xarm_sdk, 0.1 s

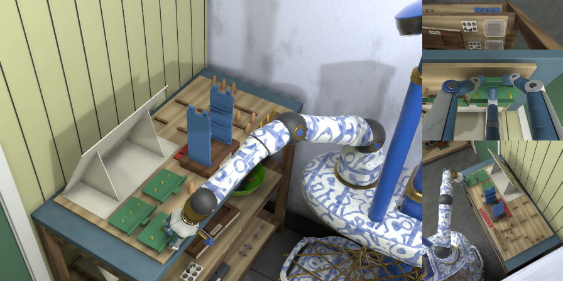R 434 558 44, 45 0 -89, 45 87 22, 22, tips 0 -22 146, 22 13 146, -8 5 146. Base. Camera -185 1303 1290, 41 -63 -67, -84 -55 0
arm.set_servo_cartesian([434.0, 557.5, 43.8, 166.1, 23.1, 147.1])
arm.set_gripper_position(131)
arm.move_thumb(0.0, -22.2, 146.2)
arm.move_index(21.7, 12.9, 145.9)
arm.move_middle(-8.0, 4.9, 146.4)
base.move(0.0, 0.0, 0.0)

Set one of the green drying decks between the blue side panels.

arm.set_servo_cartesian([431.2, 544.0, 66.5, 166.0, 23.1, 147.0])
arm.set_gripper_position(44)
arm.move_thumb(0.0, -15.3, 144.1)
arm.move_index(13.7, 7.8, 142.8)
arm.move_middle(0.0, -0.2, 141.3)
